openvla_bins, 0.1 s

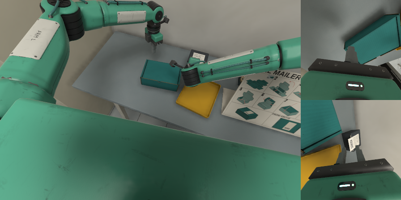R 222 -188 690, 27 -43 86, 19 -85 -48, 30. L 19 -298 758, 2 51 86, 52 73 -44, 0. Base. Camera 687, 0 -45 -89

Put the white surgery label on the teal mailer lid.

138 129 141 131 130 129 71 123 129 125 126 139 148 0 128 128 128
